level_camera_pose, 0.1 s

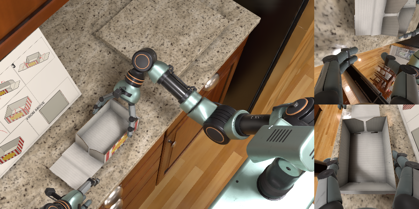R -62 1445 689, -42 70 -58, -81 0 59, 120, tips 0 -74 146, 12 63 147, -12 63 146. L -122 1441 439, 40 74 54, 44 -67 60, 55, tips 0 44 146, 12 -28 147, -12 -30 147. Base. Camera 2425, 5 89 46, 100 -6 0
R484861422458570442419500559120t500500500i500500500m500500500 L469860360540574554544433560055t500500500i500500500m500500500 B500500500

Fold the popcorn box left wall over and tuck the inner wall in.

R486859425452556433419500559105t500514505i500488502m500488502 L469863360540574554544433560036t500489500i500512500m500512500
